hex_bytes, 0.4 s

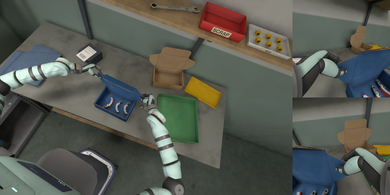R 83 753 344, -62 65 44, 57 0 82, 0, tips 12 34 104, 18 44 105, 3 44 105. L -159 755 464, 70 64 -33, -43 0 -90, 0, tips 13 -35 104, 19 -44 105, 4 -45 105. Base. Camera 1757, 13 90 41, 99 -15 0

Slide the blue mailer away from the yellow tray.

7F68027F8800800800FFF8008008008008008008008008008107FF806800800800FFF8008008008008008008008008007F38AC7C7
